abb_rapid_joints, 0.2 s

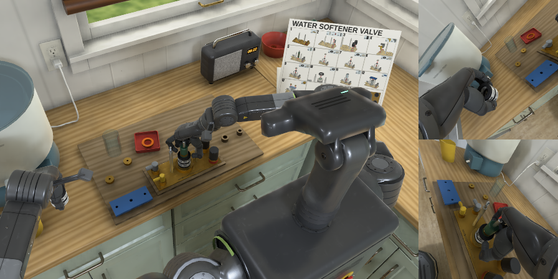R joints 75 31 -87 99 -113 50 -147, 470 8 76, -13 14 -98, 75 67 0, 29, tips 16 16 107, 16 77 108, 6 44 68, -10 41 60, -21 40 54. L joints 123 89 -116 119 -101 61 -155, 410 389 198, 0 -1 -100, -99 14 0, 34, tips 15 -22 124, 24 -71 125, 6 -72 124, -10 -43 56, -22 -42 51. Torso joints 357. Base. Camera -178 337 994, 55 -36 -75, -50 -87 5
T_ROB_R: MoveAbsJ [75.4,30.8,-86.8,98.6,-112.8,50.1,-146.8], vmax, fine, tool0;
T_ROB_R: g_MoveTo 29.1;
T_ROB_R: Set_thumb [15.8,16.3,107.3];
T_ROB_R: Set_index [16.0,76.9,107.6];
T_ROB_R: Set_middle [6.0,43.9,67.8];
T_ROB_R: Set_ring [-10.0,41.4,59.8];
T_ROB_R: Set_little [-21.1,40.2,54.5];
T_ROB_L: MoveAbsJ [123.3,88.7,-116.2,118.6,-100.8,61.5,-154.8], vmax, fine, tool0;
T_ROB_L: g_MoveTo 34.5;
T_ROB_L: Set_thumb [15.1,-21.9,124.2];
T_ROB_L: Set_index [23.9,-70.9,125.3];
T_ROB_L: Set_middle [6.3,-72.0,124.5];
T_ROB_L: Set_ring [-10.3,-43.2,56.0];
T_ROB_L: Set_little [-22.0,-42.1,50.6];
Set_torso [356.9];
Set_base [0.0,0.0,0.0];

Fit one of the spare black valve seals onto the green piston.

T_ROB_R: MoveAbsJ [75.5,31.0,-86.8,98.8,-112.7,50.2,-146.7], vmax, fine, tool0;
T_ROB_R: g_MoveTo 30.8;
T_ROB_R: Set_thumb [15.5,15.6,107.4];
T_ROB_R: Set_index [15.6,77.6,107.6];
T_ROB_R: Set_middle [6.1,43.9,68.0];
T_ROB_R: Set_ring [-10.0,41.4,60.8];
T_ROB_R: Set_little [-20.7,40.2,54.7];
T_ROB_L: g_MoveTo 19.8;
T_ROB_L: Set_thumb [16.0,-38.2,120.3];
T_ROB_L: Set_index [22.8,-64.0,123.3];
T_ROB_L: Set_middle [6.3,-63.6,121.6];
T_ROB_L: Set_ring [-10.4,-43.5,55.9];
T_ROB_L: Set_little [-21.6,-42.1,50.5];
